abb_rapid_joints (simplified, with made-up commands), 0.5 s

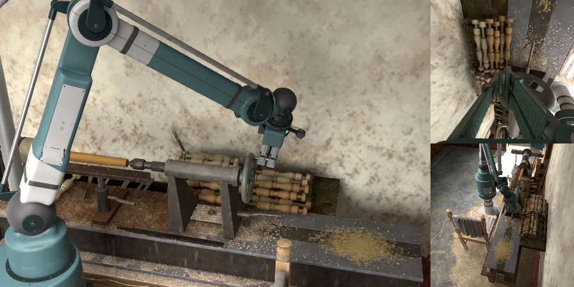R joints -5 23 125 25 88 -150, 809 198 267, -1 42 -91, -43 -82 -38, 14. Torso joints 174. Camera 246 -1465 1274, 19 86 -48, 97 -23 -1
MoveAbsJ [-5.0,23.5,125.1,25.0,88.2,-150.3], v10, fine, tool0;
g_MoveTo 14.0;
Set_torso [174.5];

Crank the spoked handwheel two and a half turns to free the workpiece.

MoveAbsJ [1.1,19.9,126.8,24.9,91.2,-155.6], v200, fine, tool0;
g_MoveTo 0.0;
